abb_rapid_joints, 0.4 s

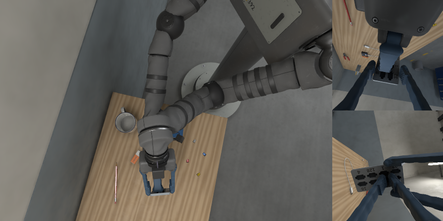R joints 68 -13 -100 42 -114 -35 -61, 639 354 214, 35 92 18, -7 -16 98, 6. L joints 46 -16 9 94 -14 -129 84, 631 354 234, 28 64 -72, -93 36 -4, 60. Camera 544 231 889, -6 -15 -99, -90 43 -1
T_ROB_R: MoveAbsJ [68.3,-13.4,-99.7,41.5,-113.5,-35.4,-60.8], vmax, fine, tool0;
T_ROB_R: g_MoveTo 6.0;
T_ROB_L: MoveAbsJ [46.0,-15.8,9.3,93.7,-13.8,-129.2,84.1], vmax, fine, tool0;
T_ROB_L: g_MoveTo 60.4;

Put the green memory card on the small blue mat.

T_ROB_R: MoveAbsJ [67.8,-14.2,-100.5,39.5,-113.9,-36.8,-59.1], vmax, fine, tool0;
T_ROB_R: g_MoveTo 8.0;
T_ROB_L: MoveAbsJ [44.3,-15.1,6.7,94.2,-15.3,-127.7,84.7], vmax, fine, tool0;
T_ROB_L: g_MoveTo 51.1;
